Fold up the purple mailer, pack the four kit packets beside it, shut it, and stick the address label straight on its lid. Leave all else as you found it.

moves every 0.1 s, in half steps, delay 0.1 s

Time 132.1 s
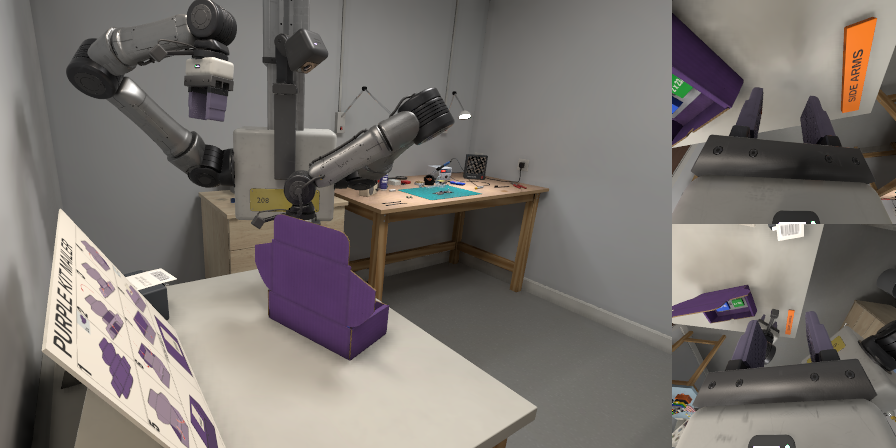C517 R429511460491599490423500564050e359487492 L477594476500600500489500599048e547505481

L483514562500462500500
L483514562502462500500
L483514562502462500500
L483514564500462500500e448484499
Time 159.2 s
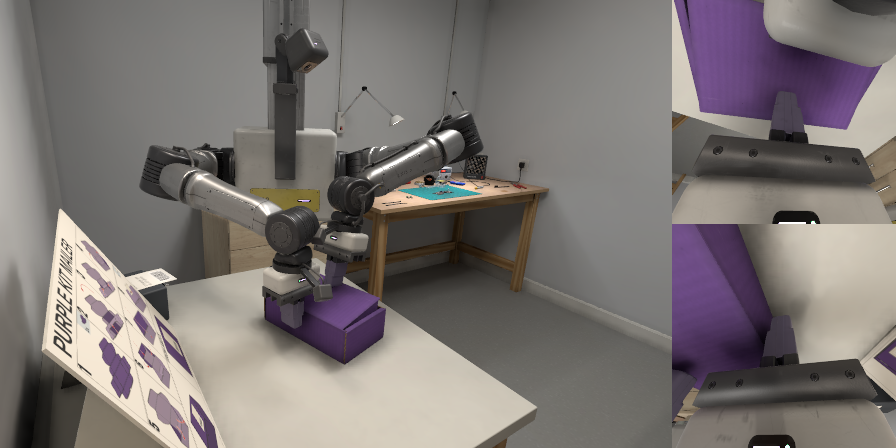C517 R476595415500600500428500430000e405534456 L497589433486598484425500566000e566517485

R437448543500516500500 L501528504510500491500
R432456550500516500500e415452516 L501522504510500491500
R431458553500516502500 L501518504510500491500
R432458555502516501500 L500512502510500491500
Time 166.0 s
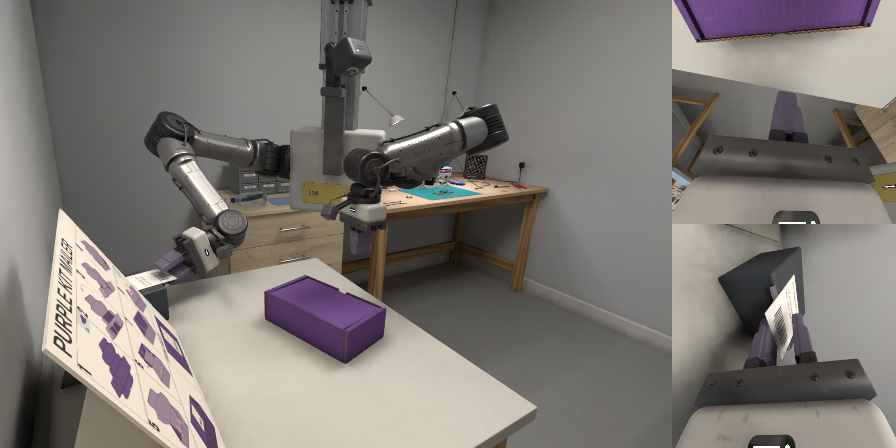C517 R407590443436534431477406475022e387525518 L512576450500600500444500583000e582511487

R500500502500500500478
R500500500
hold
hold
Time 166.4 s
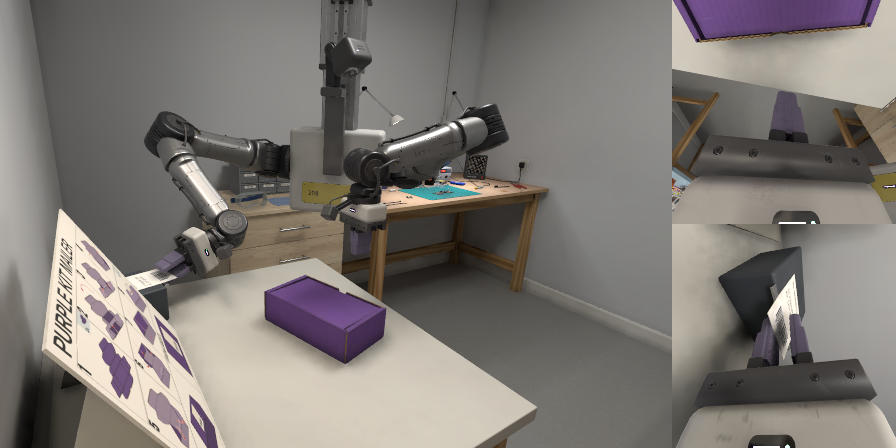C517 R407590443436534431477406475012e387525518 L512576450500600500444500583000e582511487

hold
hold
hold
hold
R500492500 L497504464500514500500
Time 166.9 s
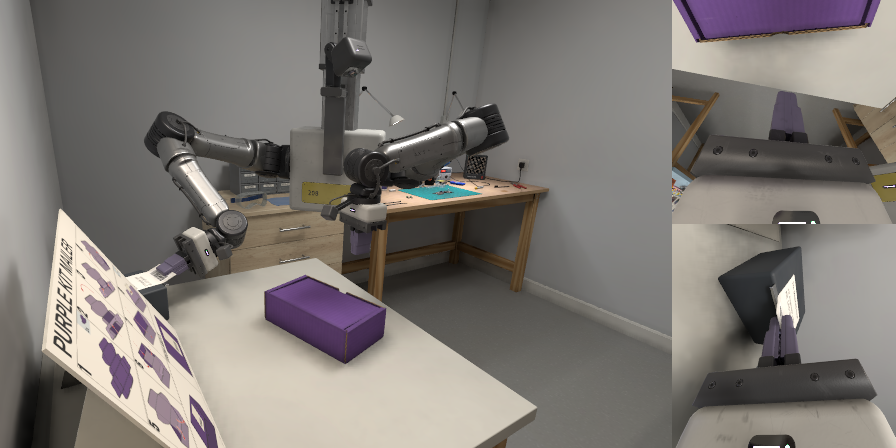C517 R407590443436534431477406475000e387525518 L512576450500600500444500583000e582511487

R500484500 L491508426500528500500
R500474500 L489510408500536500500
R500472502 L489508408500536500500e446534475
R500468500 L491510407500536500500e438534477
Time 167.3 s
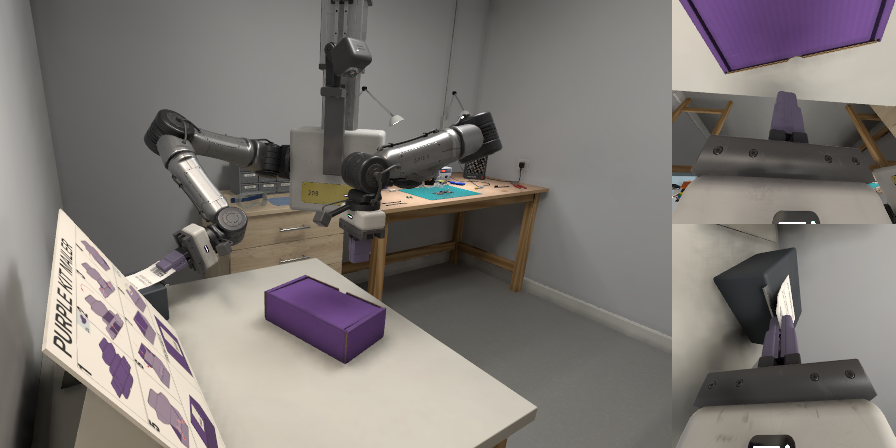C517 R407588443436534431477406475000e386523519 L510577438500600500458500591000e576517484

R503462503 L488510406498536499500e430538479
R517450518 L488510406498536499500e423546481
R536440536 L488508414498534500500e417548482
R562454548 L494506446500522500500
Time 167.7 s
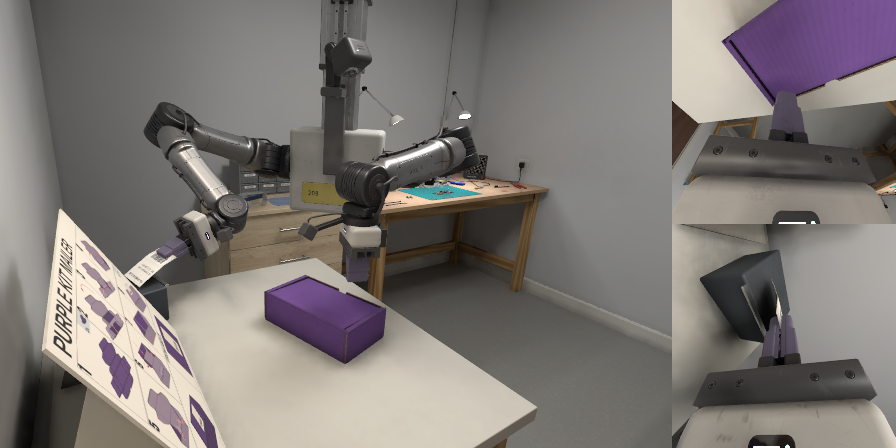C517 R408579445436534431477406475000e386518521 L508579418500600500483500598000e562525479

R580476547 L499502480
R598496528500498500500
R608506501
R609512482
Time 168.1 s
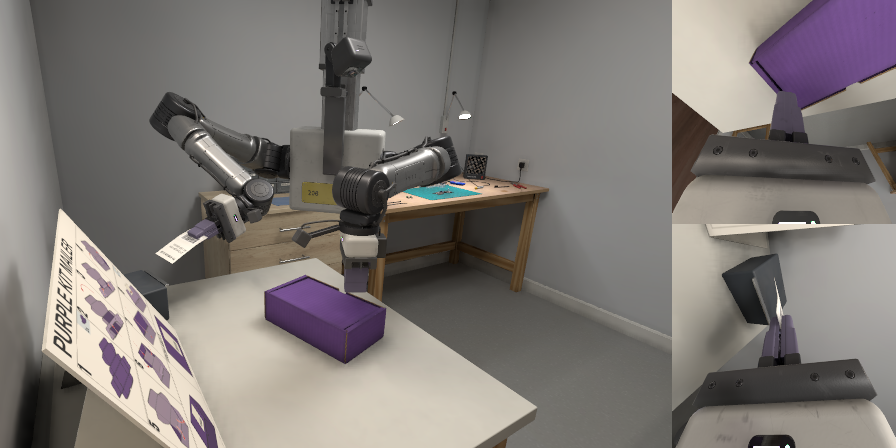C517 R424573454437534430477406475000e393513519 L507580412500600501492499600000e554529478

R607514474
R607516473500498500500
R607516473
R607514473500498500500e588530465
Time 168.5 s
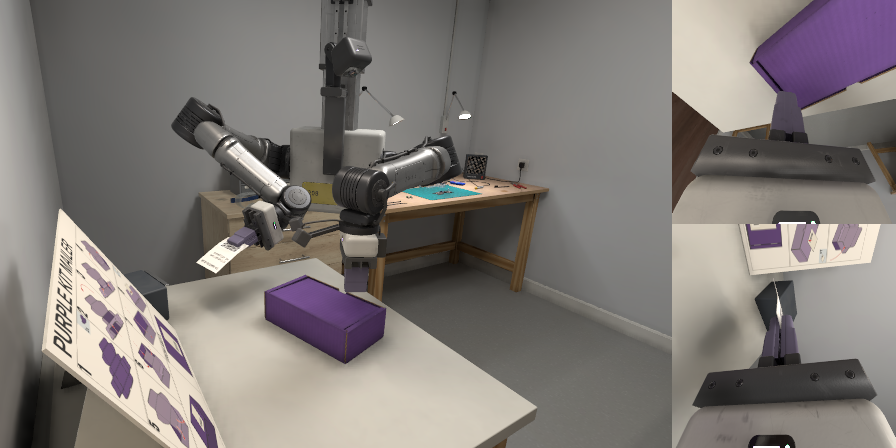C517 R446576449437534430477406475000e412516508 L507580412500600500492500600000e554529478

R607514473
R605514473500498500500
R607514473
R603512474500498500500
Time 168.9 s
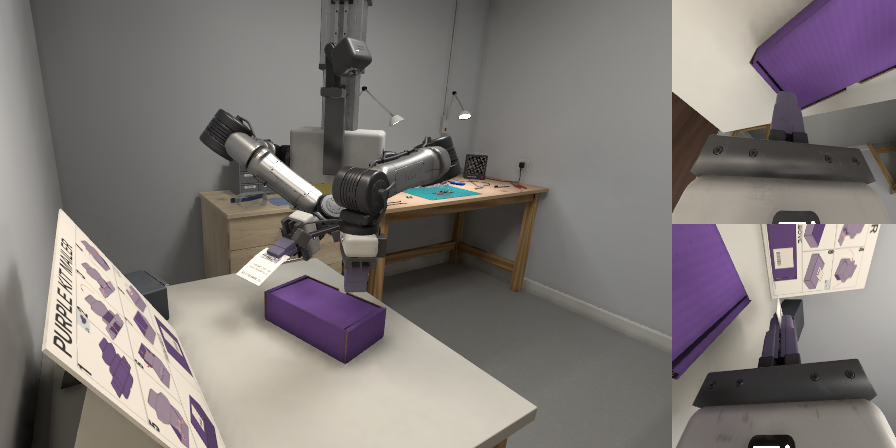C517 R471579442438534430478406474000e436524500 L507580412500600500492500600000e554529478

R597514475
R583510479500498500500e573536496
R568510483e560532499
R538506488
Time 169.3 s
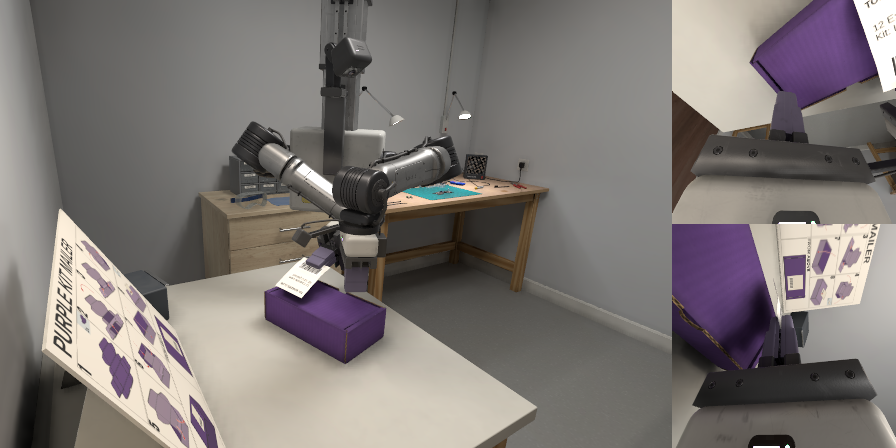C517 R489581438438534429478406474000e450529499 L507580412500600500492500600000e554529478

R513502495
hold
hold
hold
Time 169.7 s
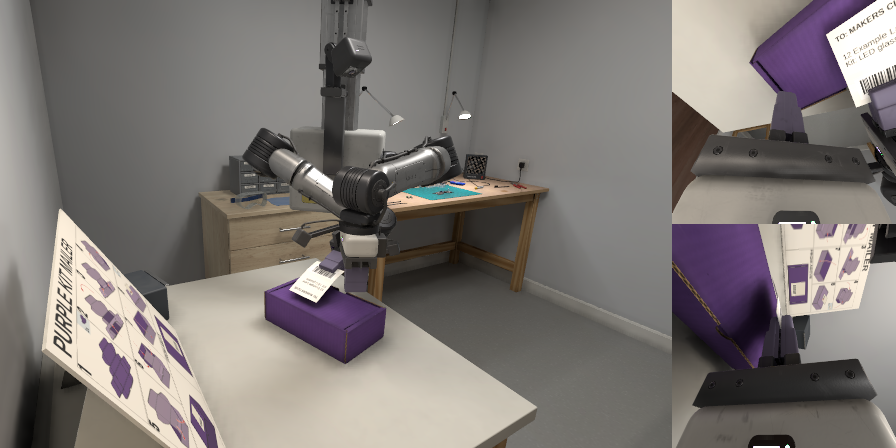C517 R494582436438534429478406474000e455532499 L507580412500600500492500600000e554529478

hold
L500500498
hold
L500500498
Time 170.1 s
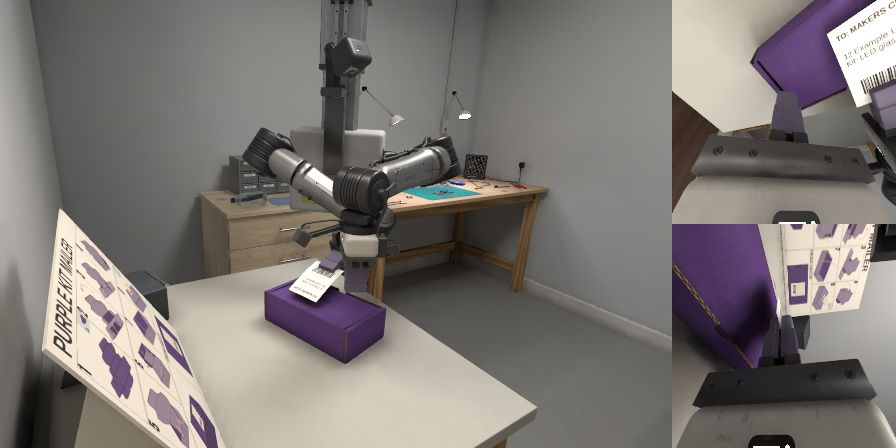C517 R494582436438534429478406474000e455531499 L507580411500600500492500600000e554529478

hold
hold
R500518500 L466506519
R502538500 L434514540
R502546500 L416520551
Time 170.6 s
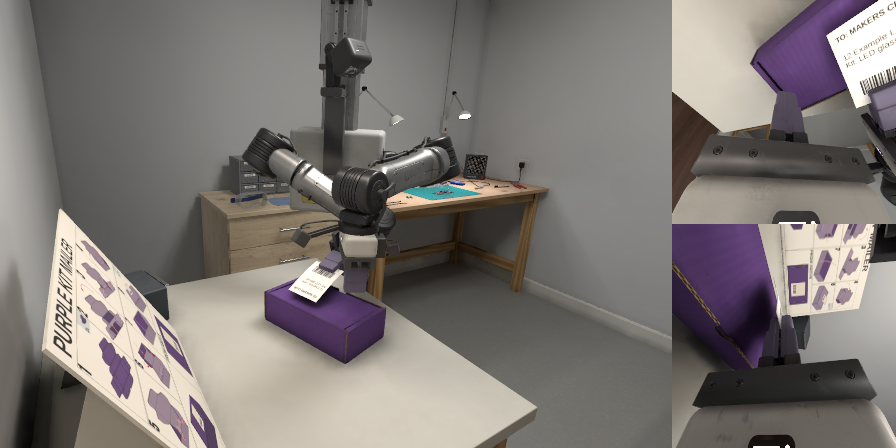C517 R494584436438534429478406474000e455534499 L503581414500600500492500600000e552529478

R500538500 L421520547e468496504
R501520498 L432526540e466498503
R500508498 L444536533
L468544521
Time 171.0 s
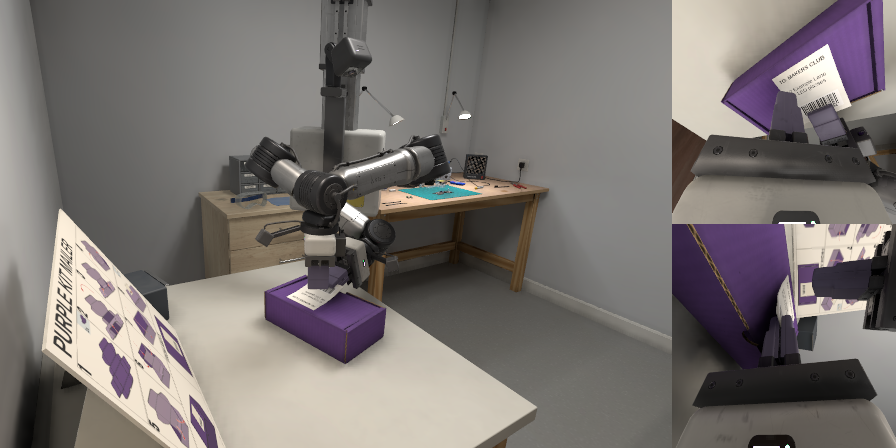C517 R494591436438534429478406474000e457537499 L487586423500600500492500600000e546530478

L486544510
L499536502
L500524500
L500512500
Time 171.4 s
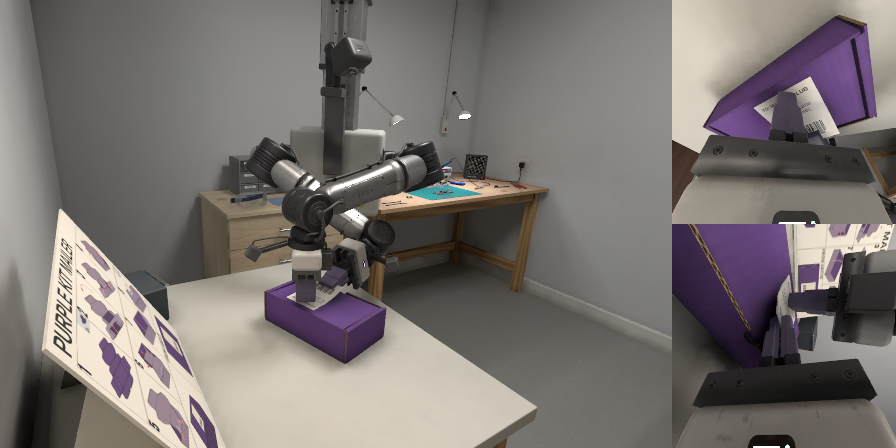C517 R494591436438534429478406474000e456537499 L484593425500600500492500600000e545533478

R500498502500500500512
R500496502
R500492502
R502492501
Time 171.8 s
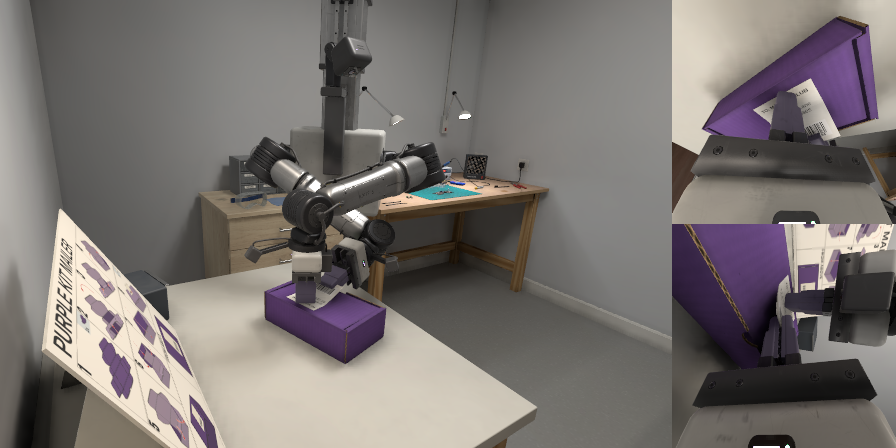C517 R494591436438534429478406474005e456537499 L484594425500600500492500600000e545533478

R503496503
hold
R501500504
R510494514
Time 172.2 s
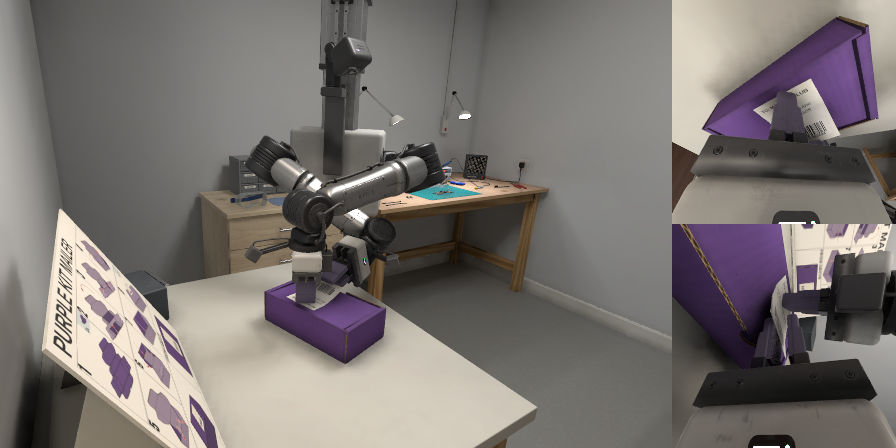C517 R494590436439534429478406474012e456536499 L484594425499600500492500600000e545533478

R521488526
R527486532
R524484535500500500528 L502508501
R497474546 L502498501
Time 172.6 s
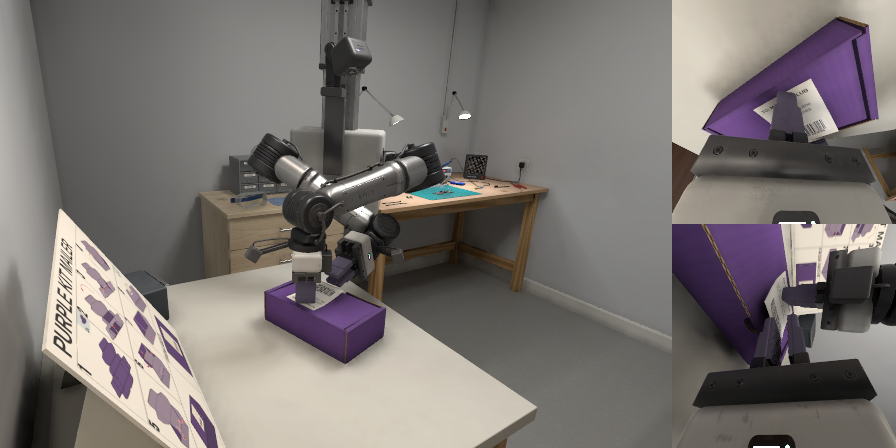C517 R498587441439534429478406474012e459534500 L484594425499600500492500600000e545533478

R469464557e452462500 L505486505
R452458564e448442505 L518484520
R450456562e458424515 L529492532
R452458564e472410526 L527512526
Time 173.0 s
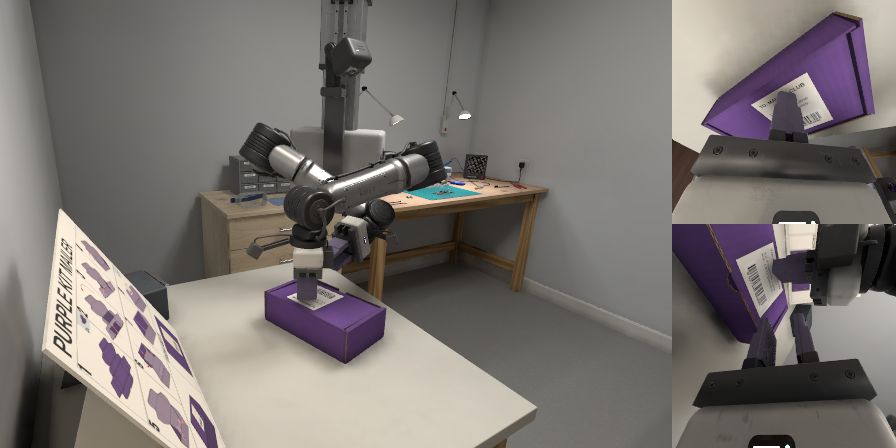C517 R492579453439534429478406474034e450522501 L486592428500600500492500600000e551530478

R452460564e479410532 L512528515500500500500e516500500
R449458565e481410538 L502524508
R451460560e488414542 L501510504
R469478541e495442530 L501498504
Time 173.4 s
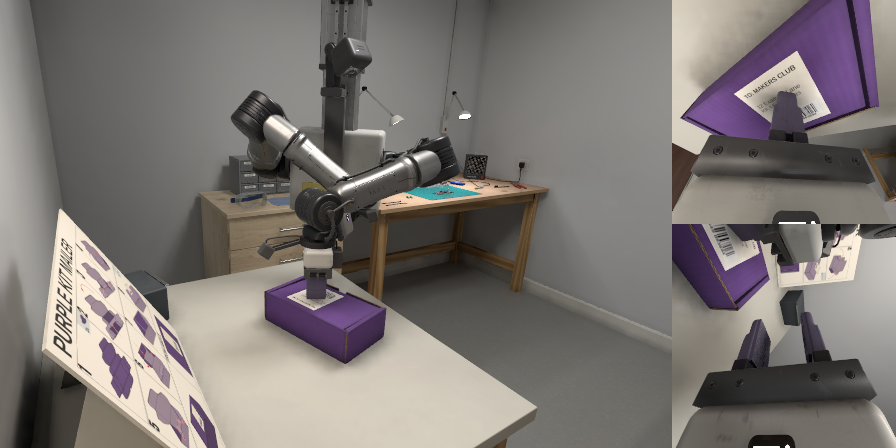C517 R483571466439534428478406474040e446504509 L489594430499600499492501600000e554529478

L504486509
R499500502 L518484522
L528492530
L525514526
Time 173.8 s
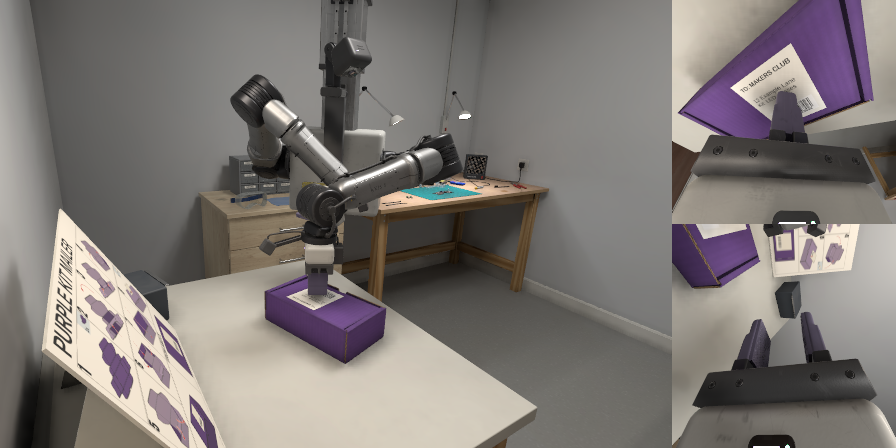C517 R480569470439534429478406474040e446501510 L491592433500600500492500600000e559527478

R500500500 L512528515
L503524505
hold
hold
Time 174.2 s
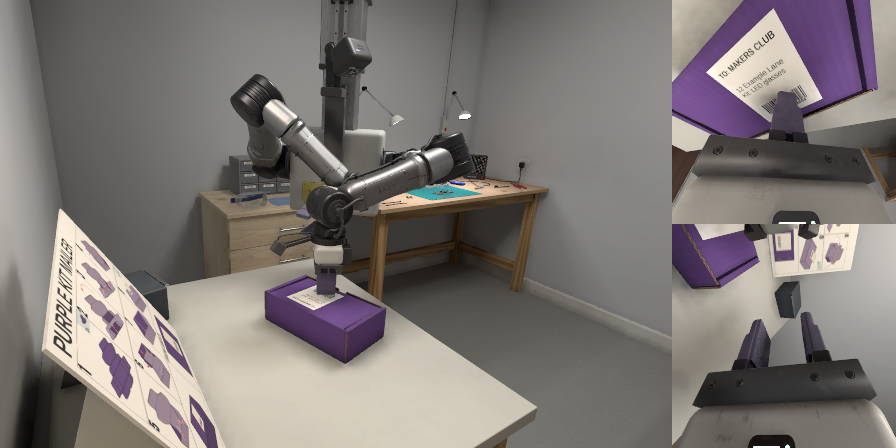C517 R480569469439534429478406474040e446500510 L494594436500600499492501600000e561527478

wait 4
R499500502
hold
hold
hold
L504470499
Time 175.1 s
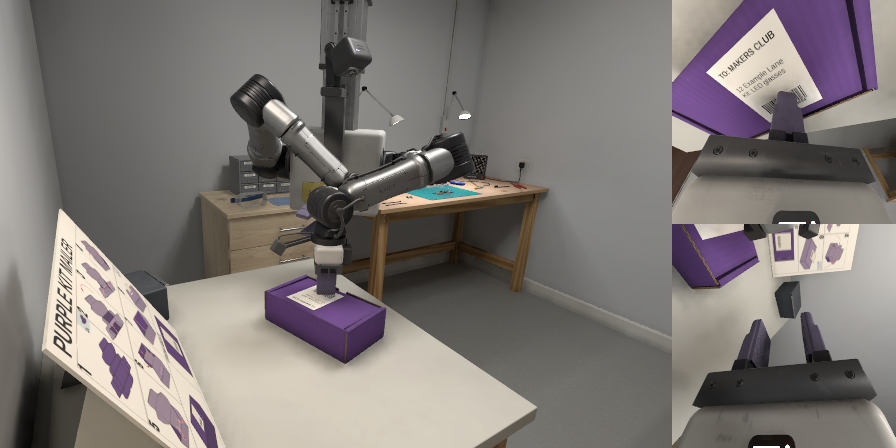C517 R480569469439534429478406474040e446500510 L494594436499600499492500600000e561527478

L513432495501500498540e505460511
L535416475500500500540
L561436457500500500540
L580456448500500500540
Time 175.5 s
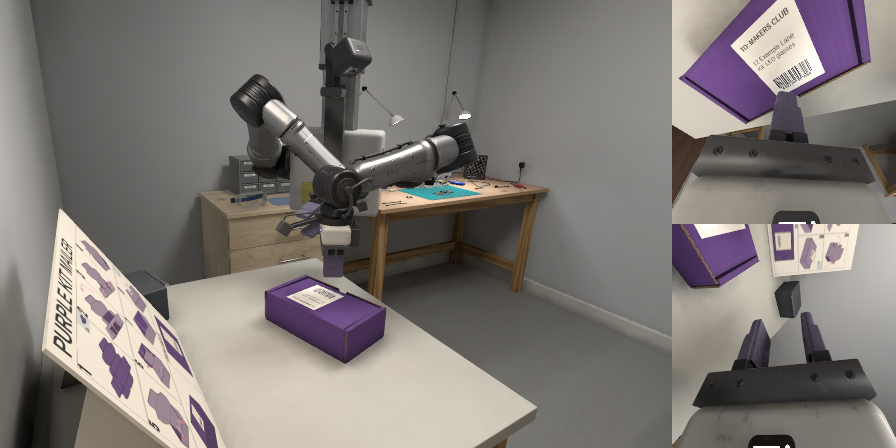C517 R480569470439534429478406474040e446500510 L501581431500600500492500600005e565521480

L585466447500500498540
L585470445500500500536e530498505
L584470443500500500500e524498504
L587470445e521502503
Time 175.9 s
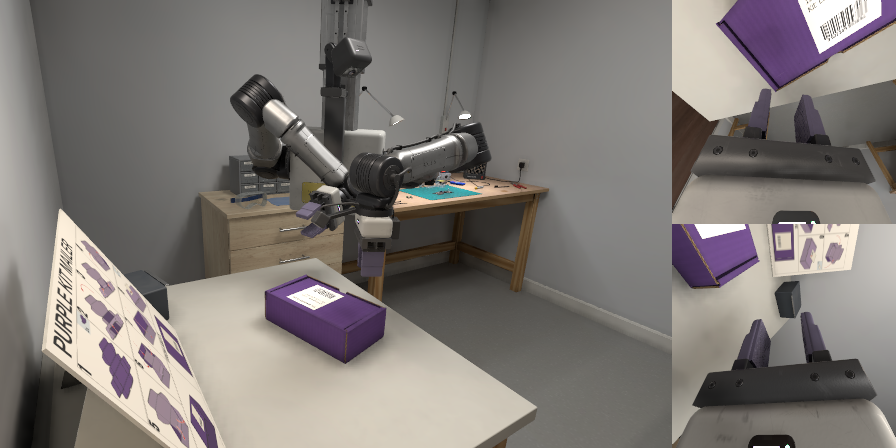C517 R480569470439534429478406474040e446501510 L519574420500600500492500600041e572521481

L580474448e513504501
L551484466
hold
hold
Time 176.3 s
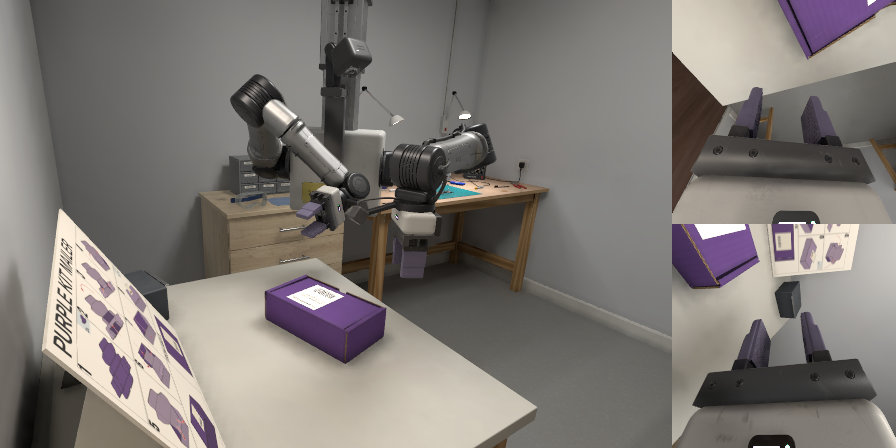C517 R480569470439534429478406474040e446501510 L530570413500600500492500600050e574522482

hold
hold
L500500500
hold
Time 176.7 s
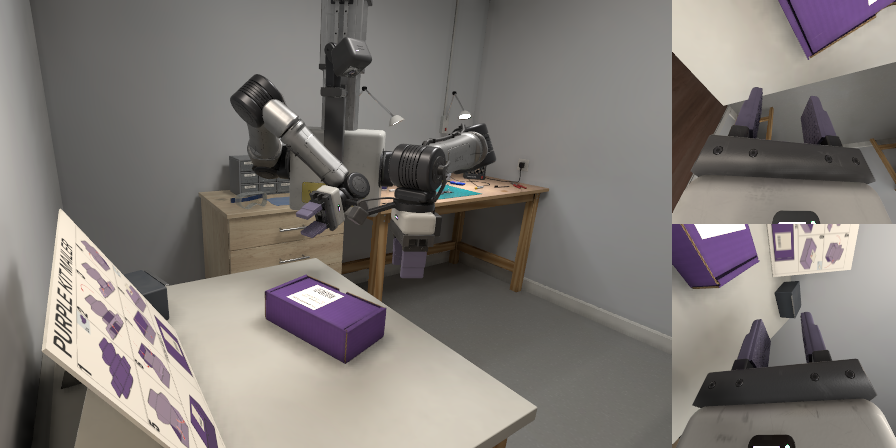C517 R480569470439534429478406474040e446501510 L530570413500600500492500600050e574522481

hold
hold
hold
hold
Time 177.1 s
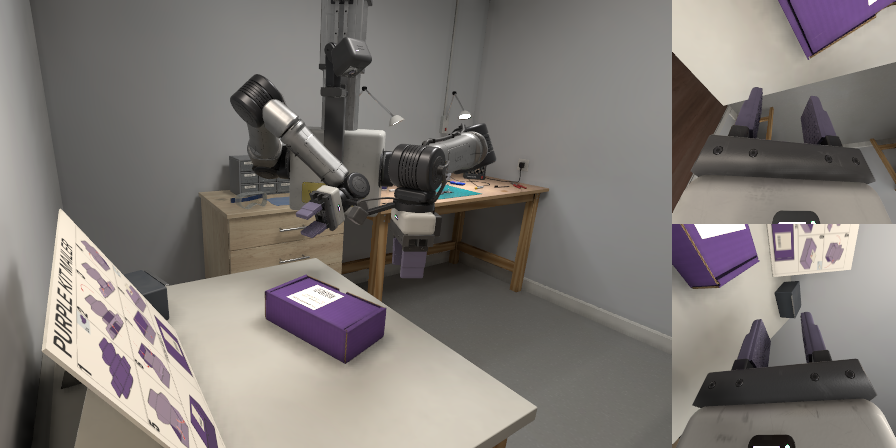C517 R480569470439534429478406474040e446501510 L530570413500600500492500600050e574522482

done
